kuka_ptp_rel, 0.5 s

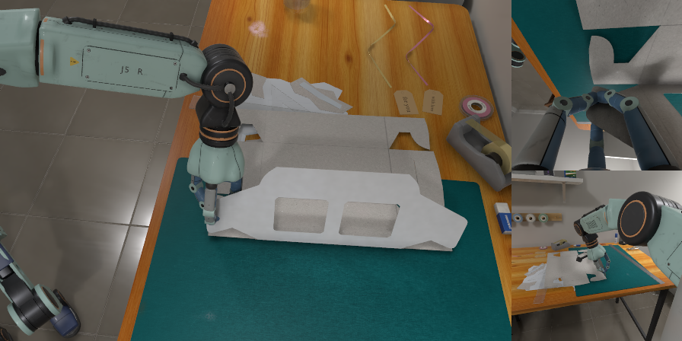R joints -57 59 44 -31 82 51, 409 495 59, 22 -32 -92, 96 26 14, 0, tips 0 -5 145, 6 3 146, -7 4 145. Torso joints 151. Camera 748 318 720, -45 36 -82, 63 78 0

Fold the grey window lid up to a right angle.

PTP_REL {A1 5.01, A2 -3.92, A3 3.43, A4 11.97, A5 -5.00, A6 -7.96}
GRIP(18.8)
